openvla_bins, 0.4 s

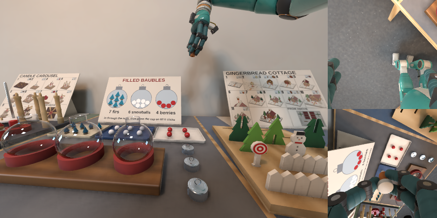R 119 -236 448, -24 97 6, 29 13 -95, 5, tips 0 -11 143, 12 12 146, -12 11 145. L -416 -117 -78, 0 98 18, 83 -10 55, 126, tips 0 75 145, 12 -74 147, -12 -74 147. Base. Head -34 10. Camera 168, 0 -98 -18

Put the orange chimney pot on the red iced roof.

128 128 128 128 128 128 0 128 128 128 128 128 128 128 128 128 128 128 128 128 128 128 255 128 128 128 128 128 128 128 128 128 120 127 109 128 128
